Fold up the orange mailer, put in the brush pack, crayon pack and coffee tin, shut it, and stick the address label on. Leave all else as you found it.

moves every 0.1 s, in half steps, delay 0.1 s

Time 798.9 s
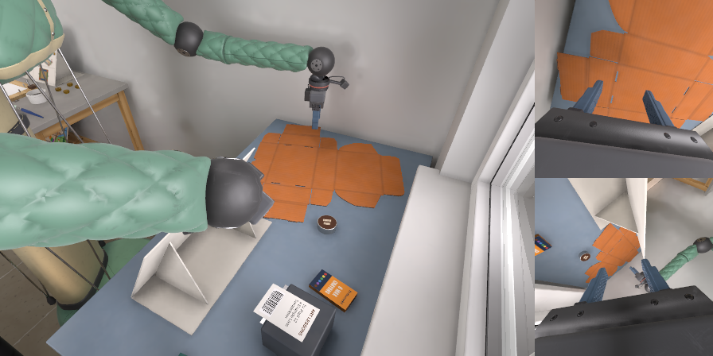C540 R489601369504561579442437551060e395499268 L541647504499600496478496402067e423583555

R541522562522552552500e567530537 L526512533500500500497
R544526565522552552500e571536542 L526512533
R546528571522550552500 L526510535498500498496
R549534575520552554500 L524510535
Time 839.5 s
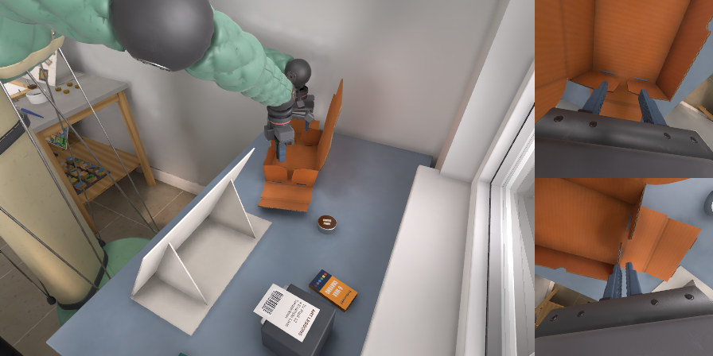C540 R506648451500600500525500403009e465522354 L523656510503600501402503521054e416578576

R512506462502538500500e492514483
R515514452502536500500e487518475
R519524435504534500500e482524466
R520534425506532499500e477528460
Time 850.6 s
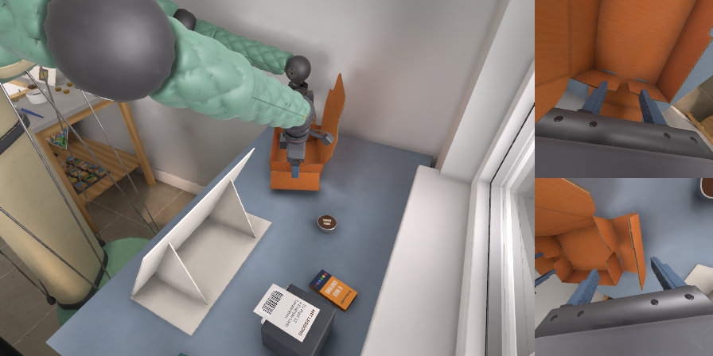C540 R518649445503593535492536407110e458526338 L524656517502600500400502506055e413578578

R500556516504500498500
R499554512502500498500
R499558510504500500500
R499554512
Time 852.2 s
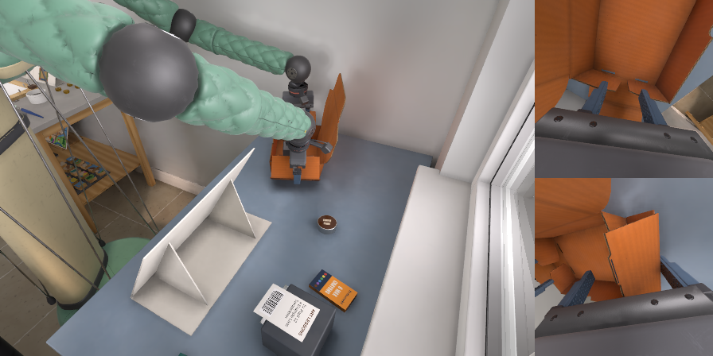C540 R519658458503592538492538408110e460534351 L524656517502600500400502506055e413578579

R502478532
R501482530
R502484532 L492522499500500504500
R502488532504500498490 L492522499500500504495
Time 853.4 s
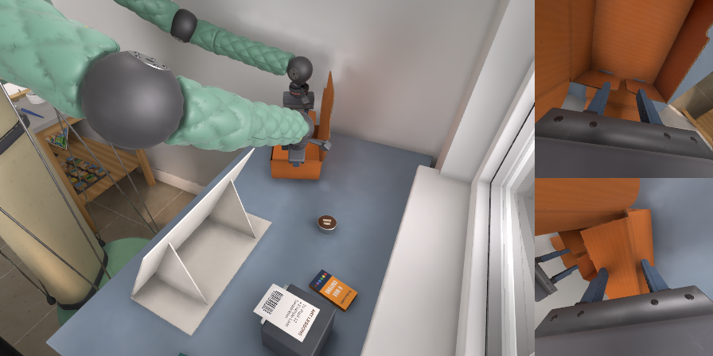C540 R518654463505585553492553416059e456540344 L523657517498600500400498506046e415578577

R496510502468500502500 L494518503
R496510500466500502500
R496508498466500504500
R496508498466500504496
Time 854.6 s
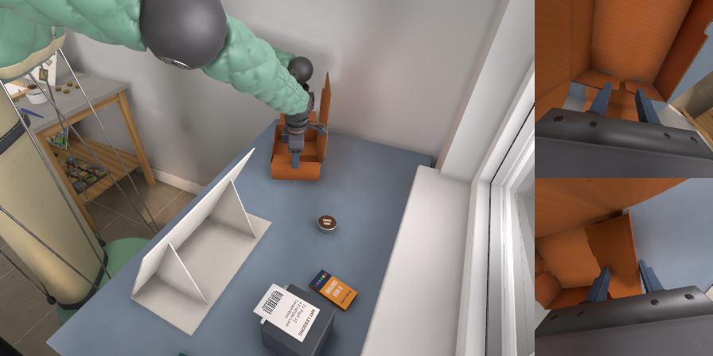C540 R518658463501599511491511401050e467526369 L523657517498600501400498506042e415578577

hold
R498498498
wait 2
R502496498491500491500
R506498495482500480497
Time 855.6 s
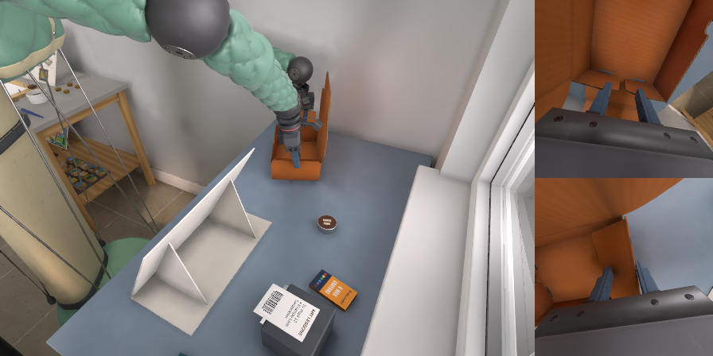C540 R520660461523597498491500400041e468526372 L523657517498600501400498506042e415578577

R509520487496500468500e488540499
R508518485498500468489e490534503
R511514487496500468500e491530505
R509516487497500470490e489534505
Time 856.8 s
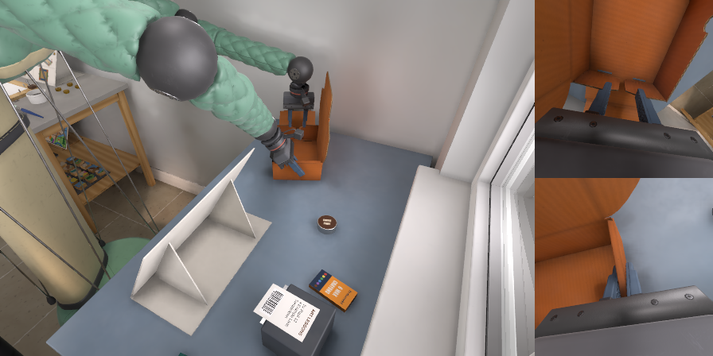C540 R524668458558582495492500400010e463540370 L523657517497600500400497506043e415578577

R498540498500502500505
R500542496e491532527
R500540496e491530525
R502536496499500494510
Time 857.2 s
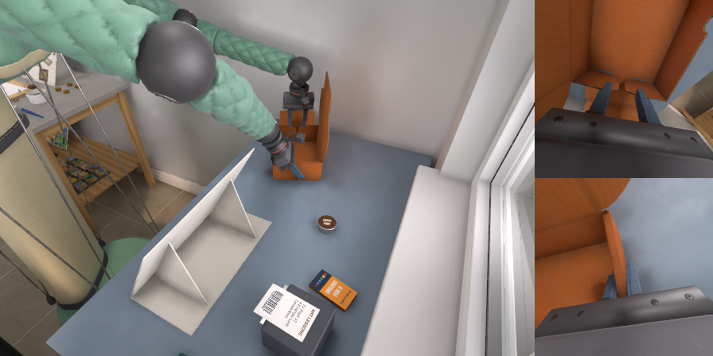C540 R523671458554584495491500400010e463541372 L523657517498600500400497506042e415578576

R502536496499500492505
R504536496
hold
hold
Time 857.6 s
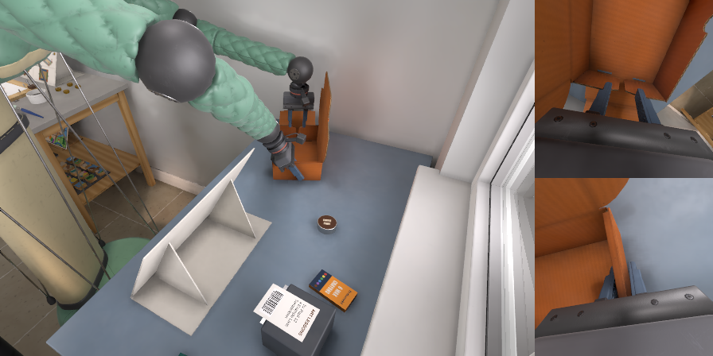C540 R523671458553585496492501400015e463541371 L523657517497600500400497506042e415578576

hold
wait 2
R506522495
R508512495
R508502495
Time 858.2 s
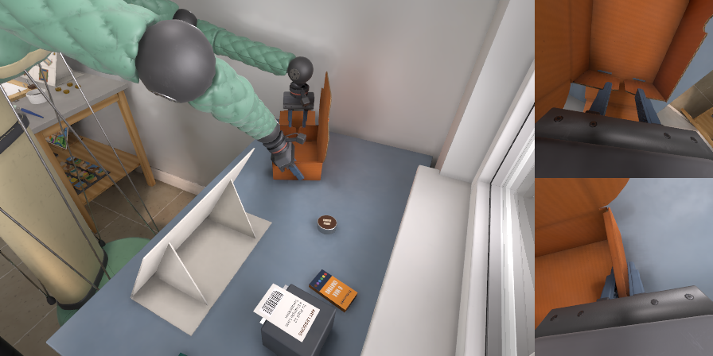C540 R523671458553585496492501400015e463541371 L523657517497600500400497506042e415578576

R508494495497502490500
R506494495499502506500e503494512
R500494496500500522500e507486511
R494492501501500528500
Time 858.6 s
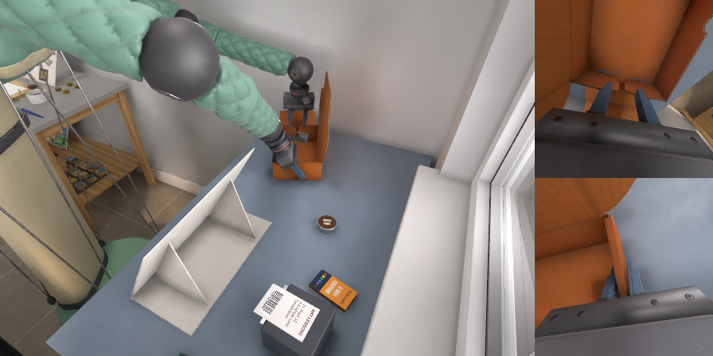C540 R524670458547588496492500400015e464538371 L523657517497600500400497506041e415578577

R492490499501500530500e508486515
R492490499504498534500e506490513
R492490497504498534500e501500510 L494514499500500500503
R494492497504500534500e497512512
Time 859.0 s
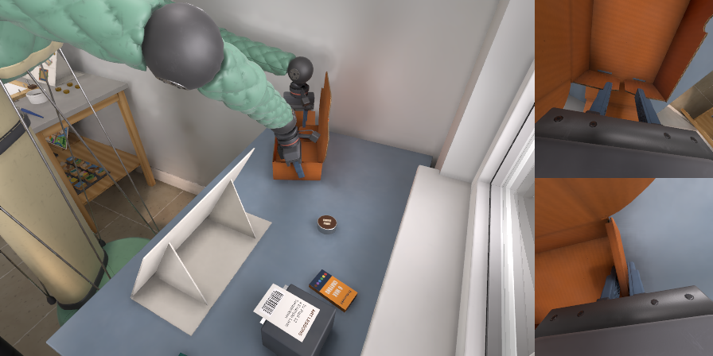C540 R523668458524597498493499400015e465534371 L523657517497600500400497506041e415578577

R494492501504500532485e496518519
R494494501502500520500 L495514492
R496496498501500508500 L495512489
L494510485
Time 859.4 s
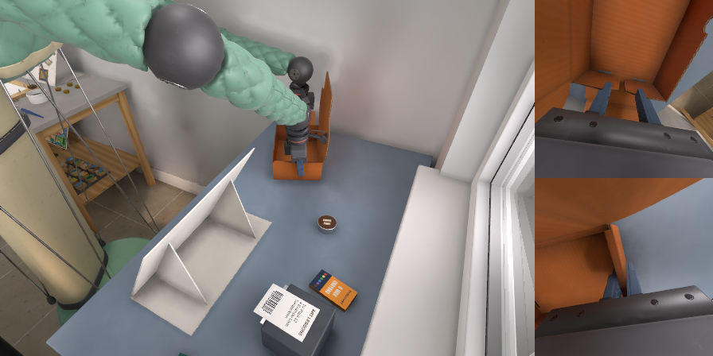C540 R522667458510600499493500400009e465535372 L523657517497600501400497506042e415578577

R496498496 L494504487
R494498483 L495478491
R492498465 L496452496500498500495
R488498449 L494454499498484500500
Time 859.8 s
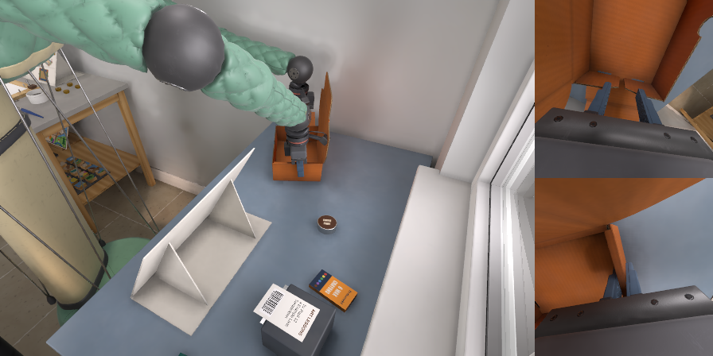C540 R522668455509600499493500400009e464535368 L522653515497600501400497505044e415577578

R487498441e493502471 L490478499498470500489
R487498437e492502467 L490492501498464500500
R489498435e490504465 L494494501498462500483
R488500431e490504463 L492496503498462502500
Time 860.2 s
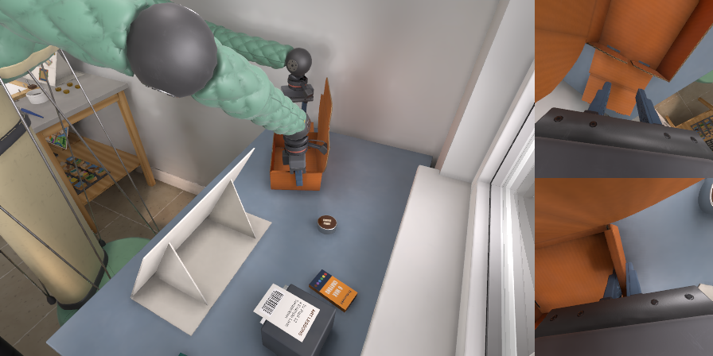C540 R519667441509600500493500400009e463532357 L521650516497600498402497479043e412579579

R490500433e488502463 L492496501498464502479
R489500437e488506467 L492494503498464500500
R489498439e488506469 L492492503500462500495
R488498449e489506475 L490494503500462500500
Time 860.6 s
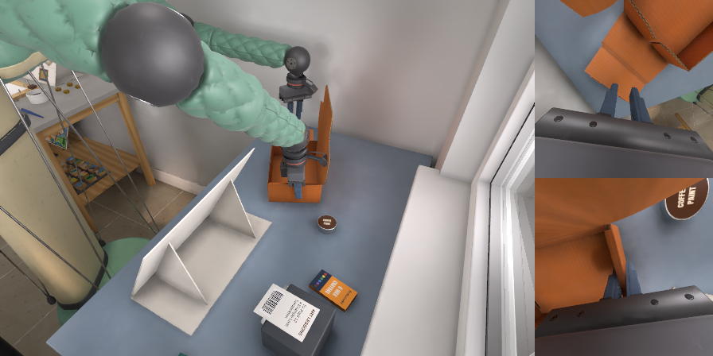C540 R518667428509600500493500400009e460530346 L519649517497600496412496452017e409582579

R491498459e492508485 L492496501498464500495
R495498476 L492496503498464500500
L492498503498464500497
L492500505496464502500
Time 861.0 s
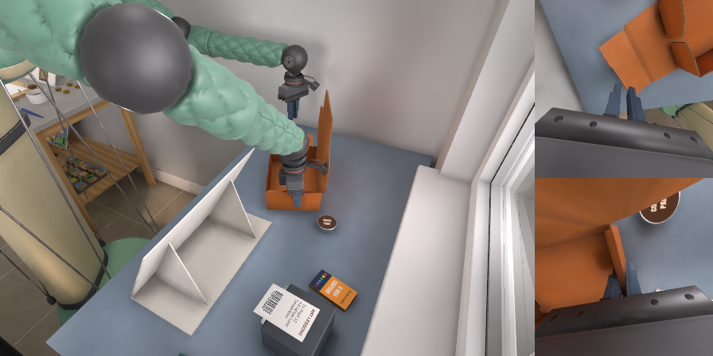C540 R517667422509600500493500400009e459529342 L518648517498600494429495430008e406585578

L492502505496464502500
L492506505496464502500
L495508507496462502492
L495514511494464503500
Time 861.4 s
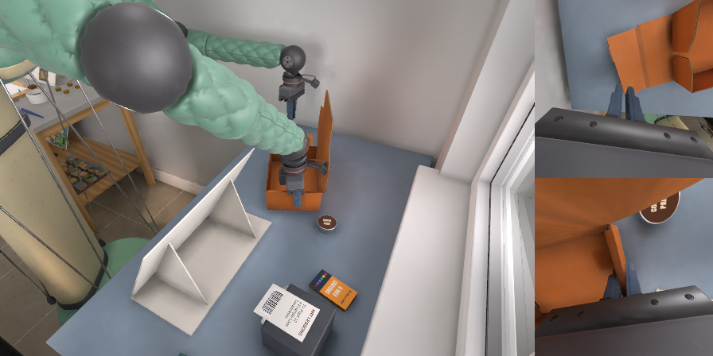C540 R517667422509600499493500400009e459529342 L517650519498600490452491413000e402588577

L495522513492466503500
L496532515491464505500
L498540518487466508500e500512478
L498546518487466508500
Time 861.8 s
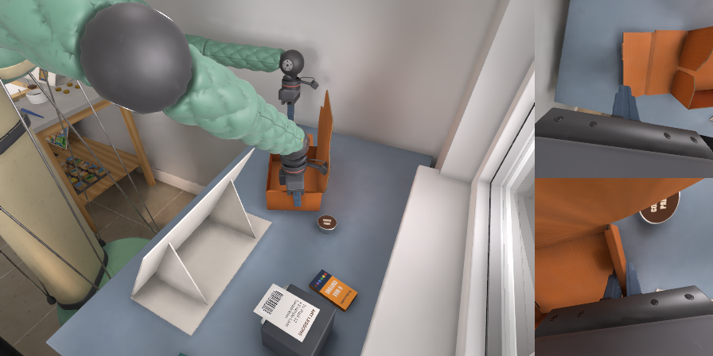C540 R517667422509600499493500400009e459529342 L517657522497598482477482404000e398592575

L500544518487468506500
L499526510492480503500
L498504504498494500500
hold
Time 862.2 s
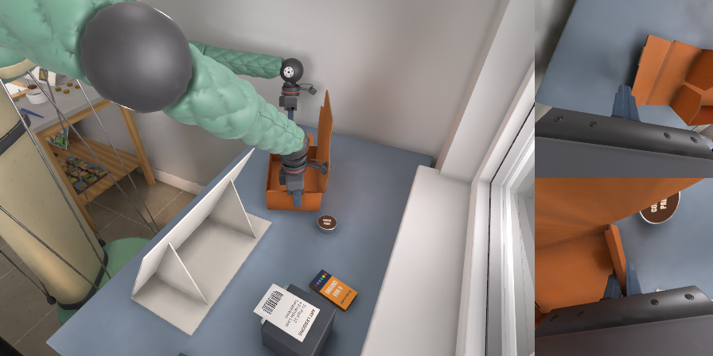C540 R517667422509600499493500400009e459529342 L517664525498597475493475403000e396594573

hold
L503514494
L507534489
L508540485498498500500
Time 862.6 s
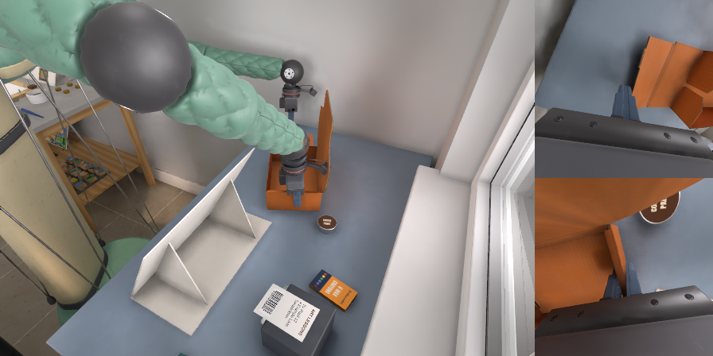C540 R517667422509600499493500400009e459529342 L518668524498597475492475403000e397595571

L506534485
L502512480
L497490472
L496474468
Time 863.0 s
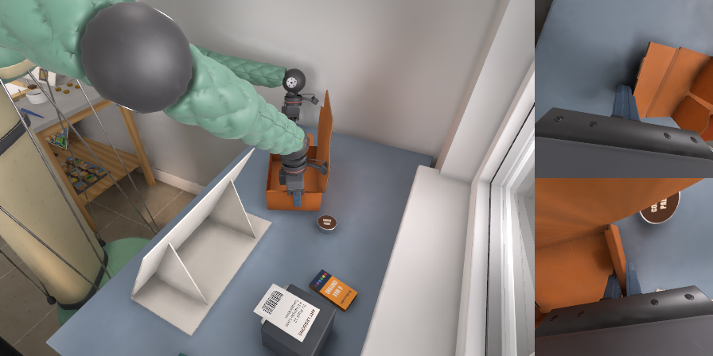C540 R517668422509600499493500400009e459529342 L519671520498597475493475404000e399596567

L496468468
L496468468
R496498504 L494468468
L497466470
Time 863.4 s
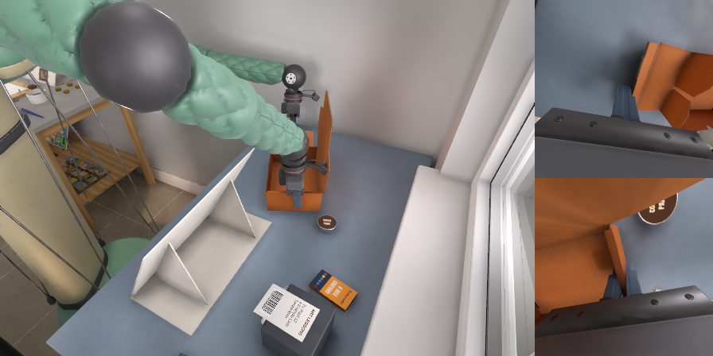C540 R517668422509600499493499400009e459529342 L519664514498597475493475404000e399596567

L497466470
L495466470
L495466470500500500510
L498462466500500498507
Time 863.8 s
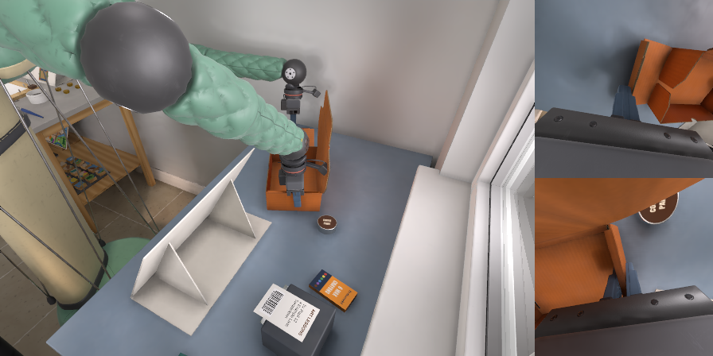C540 R517668422509600499493500400009e459529342 L518657507498597475493475403000e400596566

L498458462500500500522
L499460456
L500468450502500500540
L498480446508500499500
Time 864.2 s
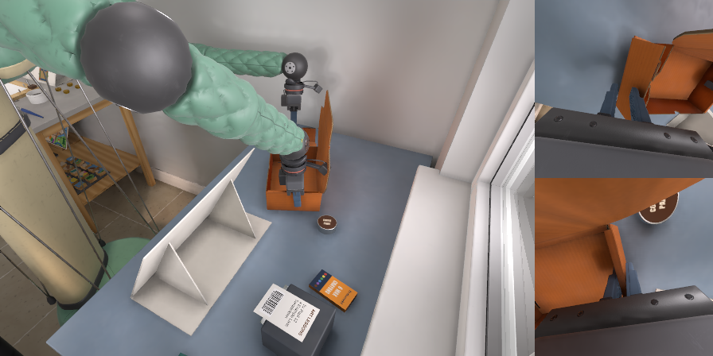C540 R517667422509600499492500400009e459529342 L518650498498597476493476403042e402596562

L498490444512500499524
L498500444516500498500
L498512446520500498515
L499524456526500497500
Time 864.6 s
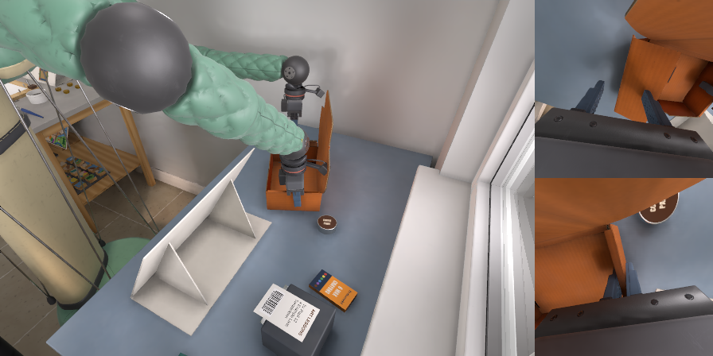C540 R517668422509600499492500400009e459529342 L518650486499599487493487401080e407596555

L498530464526500497500
L498522480518498498500
hold
L498498502
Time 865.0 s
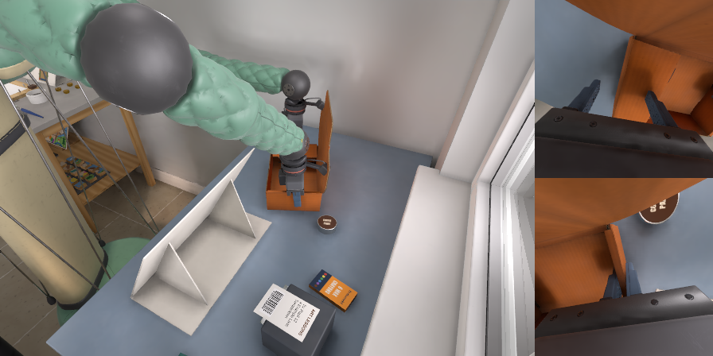C540 R517668422509600499492500400009e459529342 L518655481500600500493500400080e410596549

hold
hold
L503514492498502484480
L510526483499502470468
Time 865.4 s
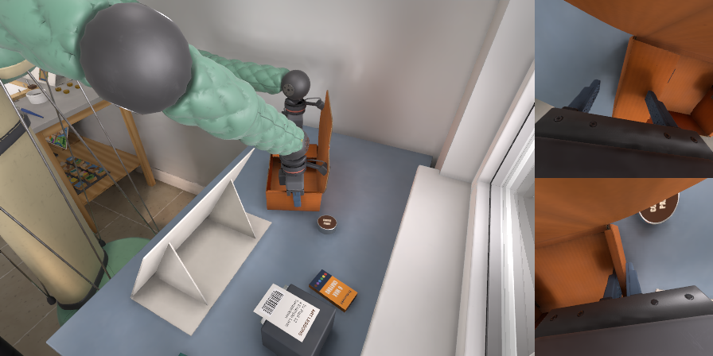C540 R517668422509600499492500400009e459529342 L519657480508600499492500400076e409597550

L511528489498500466500e477514507
L512524497498500464469
L511524505498500462500
L511522509498500462487
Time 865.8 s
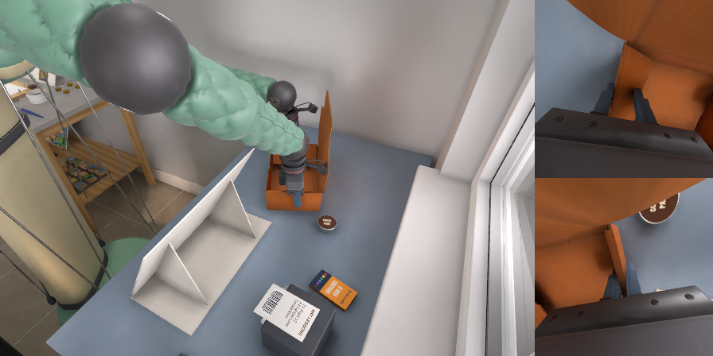C540 R517668422509600499492500400009e459529342 L521661479531595498493501400034e401601554

L513520511496500462500
L513520507496500464490
L511524507499500474492
L506524503500500486492
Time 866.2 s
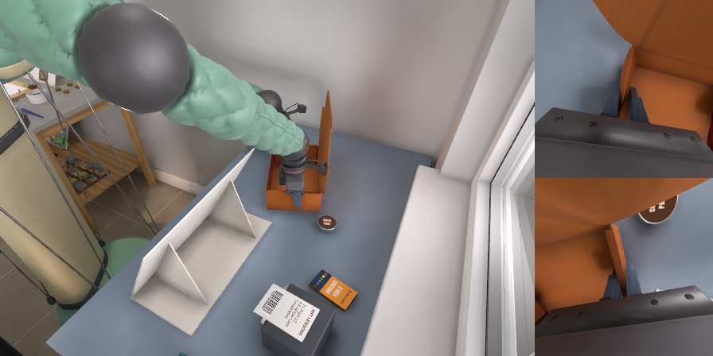C540 R517668422509600499492500400009e459529343 L524664481553585496492500400015e393604557

L504524502499500492500
L502524502499500492500
L502524500501498494500
L500524500
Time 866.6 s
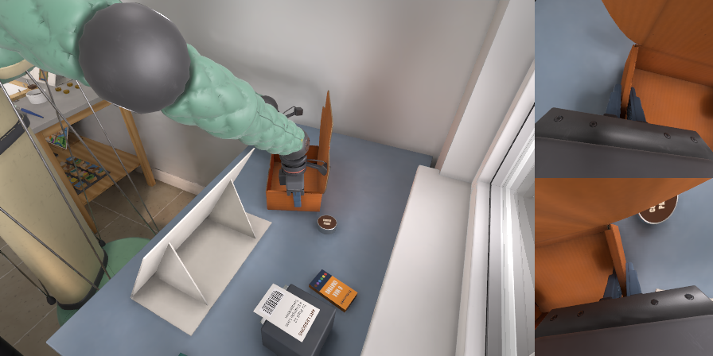C540 R517668422509600499492500400009e459529343 L525667481558582495492500400010e390605557

L500532500
L500540500500498502497
L498540498
L498544498
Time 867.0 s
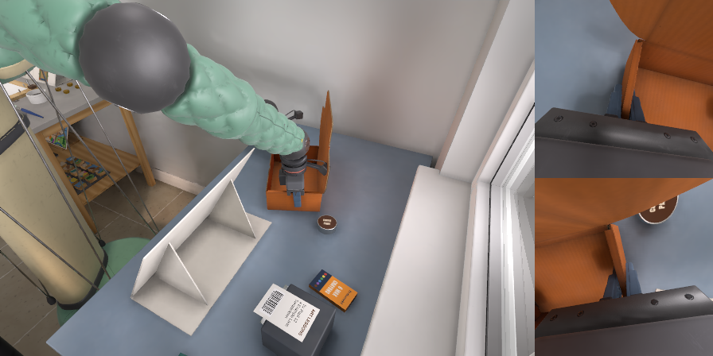C540 R517668422509600499492500400009e459529343 L525669481557582495492500400009e391606556

L498544498502498500497
L498540500502498498510
L500538500500498496505
L500540500
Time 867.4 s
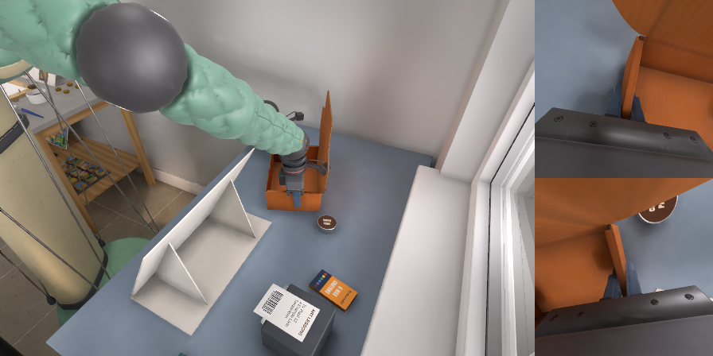C540 R517668422509600499492500400009e459530343 L524671481554584495491500400020e392605555

hold
L502536500
hold
L502534500501496488500
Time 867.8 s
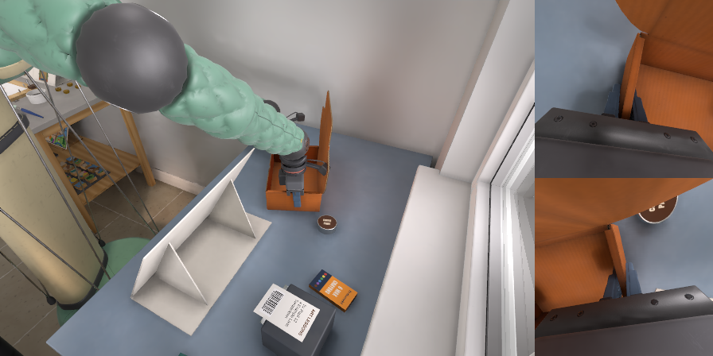C540 R517668422509600499492500400009e459530343 L524671481553585495491500400014e392605555

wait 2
L504516500501496488508e497506488
L504498498501496488516
L506482497
L502464498
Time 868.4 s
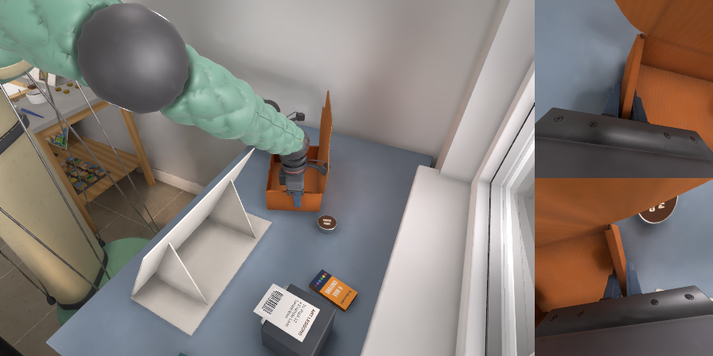C540 R517668422509600499492500400009e459529343 L525670481554584495491500400030e392605556

L484436500
L464414504
L457412515500500498500e490488539
R496498502 L459422527500500502500e495482543
